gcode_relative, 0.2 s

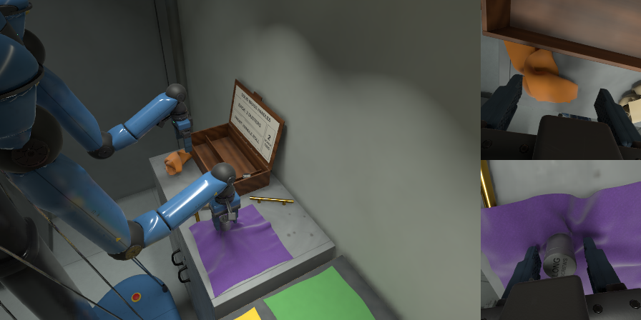R 469 -134 42, -1 0 -100, 100 -4 -1, 56. L 483 258 127, 0 0 -100, 0 -100 0, 94. Base. Camera 189 -724 880, 38 66 -65, 87 -50 0

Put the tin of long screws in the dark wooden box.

T1 G91 G1 X0.0 Y0.0 Z0.0 A-0.1 B0.1 C0.0 S48.2
